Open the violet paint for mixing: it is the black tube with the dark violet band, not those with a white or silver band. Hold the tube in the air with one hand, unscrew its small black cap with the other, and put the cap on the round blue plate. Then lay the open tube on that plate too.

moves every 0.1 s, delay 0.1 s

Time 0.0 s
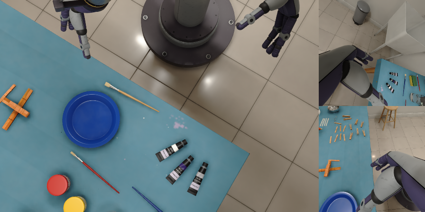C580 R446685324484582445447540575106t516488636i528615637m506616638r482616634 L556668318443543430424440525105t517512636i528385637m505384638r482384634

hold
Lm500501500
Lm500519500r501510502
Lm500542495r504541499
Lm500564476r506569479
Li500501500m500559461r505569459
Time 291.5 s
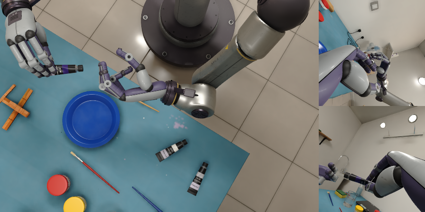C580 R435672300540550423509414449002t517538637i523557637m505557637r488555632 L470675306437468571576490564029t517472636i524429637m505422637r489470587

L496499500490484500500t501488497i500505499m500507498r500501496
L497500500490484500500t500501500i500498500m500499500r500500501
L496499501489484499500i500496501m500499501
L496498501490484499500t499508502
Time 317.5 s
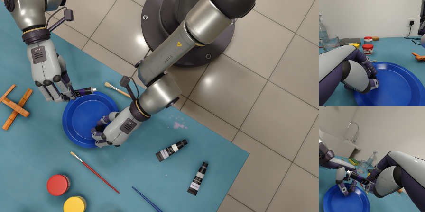C580 R440696290525582449514445418003t516538637i523558638m505558638r488555633 L453727271436577508538523590015t517467637i524435637m506436638r489472571

Lt499512500r500499512
Lt499511500i501494500r500498511
Lr500498508
Lt498505500r500498505
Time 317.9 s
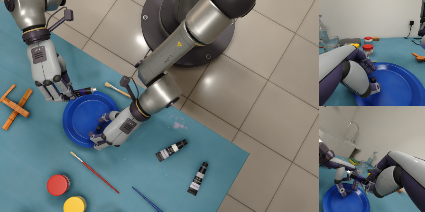C580 R440696290525582449514445418003t516538637i523558638m505558638r488555633 L453726271436577507538523590036t518477636i525425638m506425638r489470584

Lr500499503
Lt497503500r500500502
Lt497502500
Lr500500501
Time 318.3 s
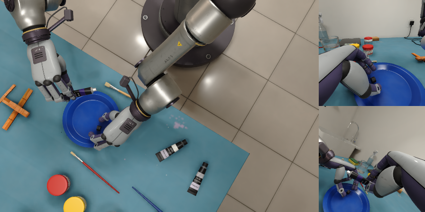C580 R440696290525582449514445418003t516538637i523558638m506558638r488555633 L453726271436577508538523590037t518478636i525424638m506424638r489470588

Rt501511497i500494498 Lt497501500
R500502499 L500500500t497500501
R500512495499500499500 L502493500
R501523491498500498500 L505483500t497499501
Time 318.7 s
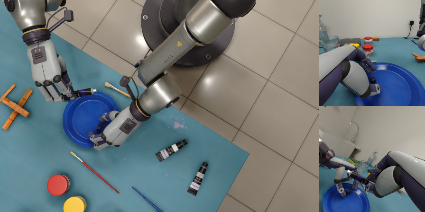C580 R440698289526582449513444418003t517538637i523558638m506558638r488555633 L453725271436577508538523590037t515478637i525424638m505424638r489469588

R502533488498500498500 L509472499t500497500
R502536487498500499500 L515466497t501495500
R502537488498500499500 L527467493t502496500
R501533489 L538471490
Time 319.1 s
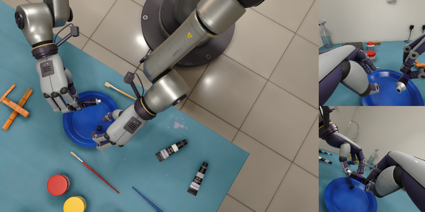C580 R441713284528580447512442420003t517538637i523558638m506558638r488555633 L460712270436577507538523590033t516474637i525424638m506424638r489469588

R501529490499500499500 L545476488
R501525492 L547478487
R502521494 L548479487
R501515495 L548479487
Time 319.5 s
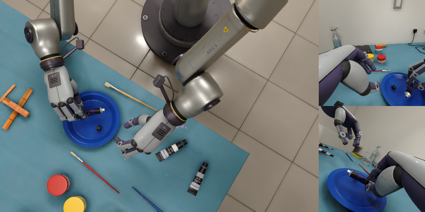C580 R442724280529579446512441420003t517538637i523558638m505558638r488555633 L480702264436577507538523590032t516473637i525424638m506424638r489469588

R500508497 L547480487
L547480487
R500501500 L544481488
L540483490
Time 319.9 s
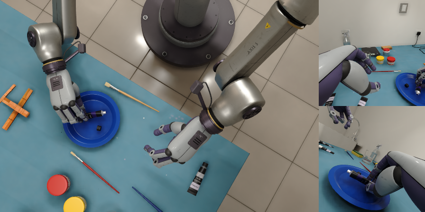C580 R442726279529579446512441420003t517538637i523559638m505558638r488555633 L500694259436577507538523590032t516473637i525424638m505424638r489469588

L534485491
L530487491
L525489493
Rt500510497i499492497 L520491495
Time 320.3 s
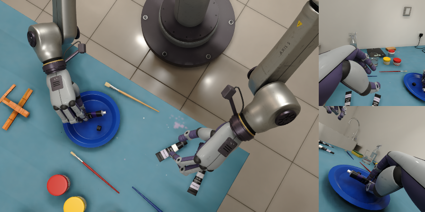C580 R442726279528579446512441420003t517538637i523559638m506558638r488555633 L514688255436577507538523590032t516473637i525424638m506424638r489469588

L511495497
hold
hold
hold
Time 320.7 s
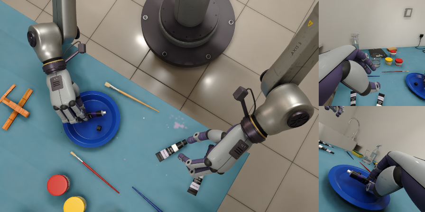C580 R442726279528579446512441420003t517538637i523559638m505558638r488555633 L516686254436577507538523590032t516473637i525424638m506424638r489469588

R500500500t500505499i500496499r500499500
R500499500t501500500i500501500m500499500r500499500
R500498500t500499500m500501500r500501500
R500497500t500498500i500501500m500502500r500502500
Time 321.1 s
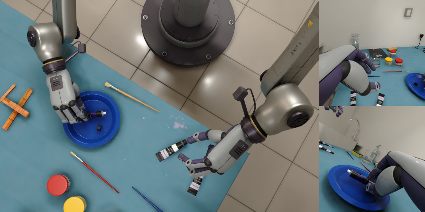C580 R442725279528579446512441420005t517537637i523560639m505558638r488555633 L516686254436577507538523590032t516473637i525424638m506424638r489469588

R500497500t500498500i500502500m500503500r500503500 L501500500
R500497500t500498500i500503500m500504500r500503500
R500498502t500493500i501513501m500511500r499507499
R499498505t500491499i501513500m500511499r499512500
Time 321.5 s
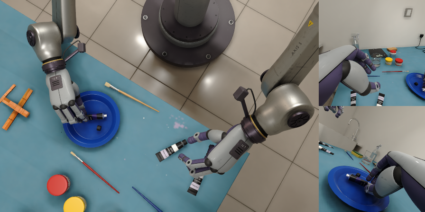C580 R442724280528579446512441420014t517534637i524565639m506564638r487560633 L517686254436577507538523590032t516473637i525424638m506424638r489469588

R499498507t500495499m500510500
R499497508i500503499r499510501
R499496508i500500499
R498493509r500504501
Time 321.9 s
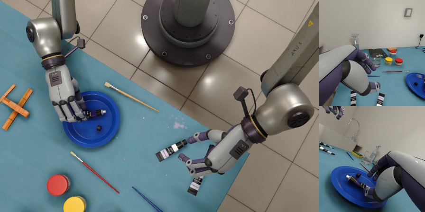C580 R442723283528579446512441420029t517528636i524574638m505573638r486573633 L517686254436577507538523590032t516473637i525424638m505424638r489469588

R498488510t499501500
R497482512r500501500
R496477516
R494473520
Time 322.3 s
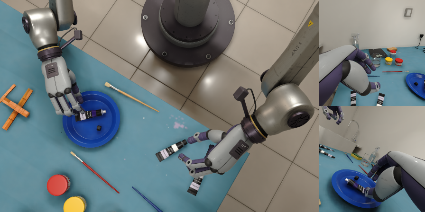C580 R440716288528579446512441420028t516529637i524574638m506573638r486574634 L517686254436577508538523590032t516473637i525424638m505424638r489469588

R490470526
R486470531
R485471534500500500500
R486473532
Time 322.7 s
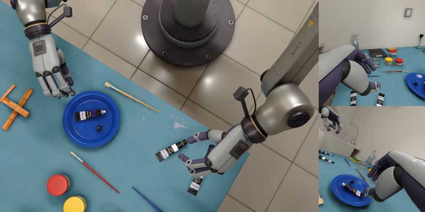C580 R435703301528579445512441420028t516529637i524574638m505573638r486574634 L517686254436577508538523590032t516473637i525424638m506424638r489469588

R485475530 L500500500500500499500
R487478527
R488480524
R490483521
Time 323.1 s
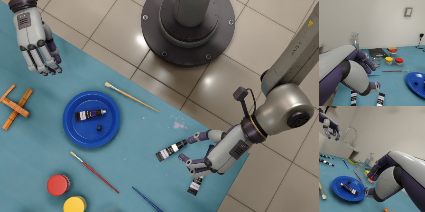C580 R429693313528579445512441420028t516529637i524574638m505573638r486574634 L517687254437577508538523590032t516473637i525424638m505424638r489469588

R492486518
R494488514
R496494508
hold
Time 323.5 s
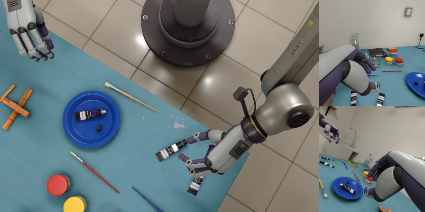C580 R426688319528579446512441420028t516529637i524574638m506573638r486574634 L517686254437577508538523590032t516473637i525424638m505424638r489469588

hold
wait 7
R500499500
hold
hold
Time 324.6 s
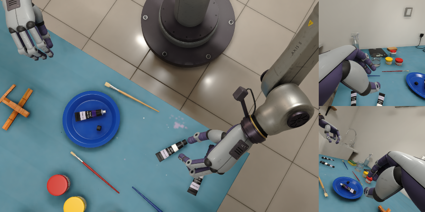C580 R426688319528579446512441420028t516529637i524574638m506573638r486574634 L517686254437577508538523590032t516473637i525424638m505424638r489469588

hold
hold
hold
hold
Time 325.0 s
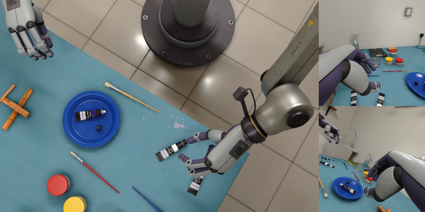C580 R426688319528579446512441420028t516529637i524574638m506573638r486574634 L517687254437577508538523590032t516473637i525424638m505424638r489469588

done
